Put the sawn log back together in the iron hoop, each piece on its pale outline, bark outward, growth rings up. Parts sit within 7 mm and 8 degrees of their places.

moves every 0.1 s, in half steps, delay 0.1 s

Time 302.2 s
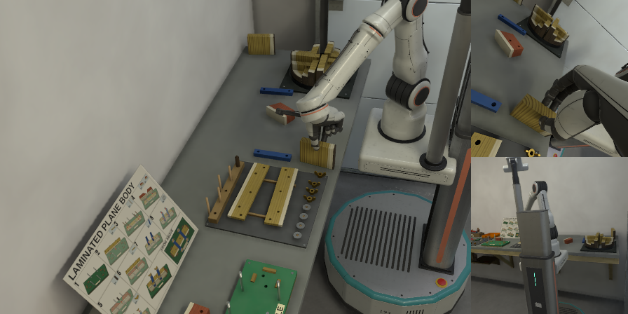C542 R548797591501600501540499591021t522547675i533589677m508588678r486557589l470557580e612680608

R503448508r500501496l500501497
R505422516r500501496l500501497
R507408534
R514412557500498500500r500501496l500501497
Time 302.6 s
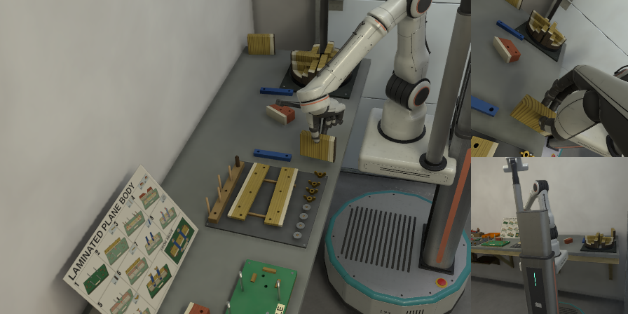C542 R548784593500600500540500592020t522546676i534588677m509588678r486558584l470558576e620679614

R519428580
R519446595
R518464606r499502498l500501499
R515478610502498499500
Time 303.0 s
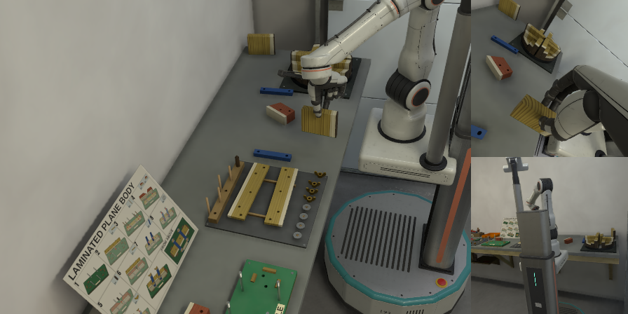C542 R551770610500600499539501592020t522546676i534588677m509588678r486558581l469559573e635679622

R513484614
R511490613504498499500
R511494613
R511494613
